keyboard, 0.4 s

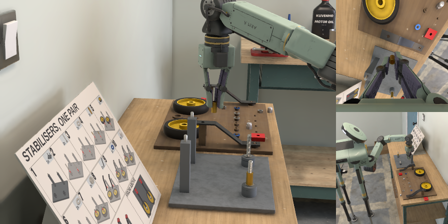R 124 394 1353, -1 100 0, 97 1 22, 13. Base. Camera 551, 0 30 95, 100 0 0

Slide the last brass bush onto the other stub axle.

> d64 r3 s73 x5
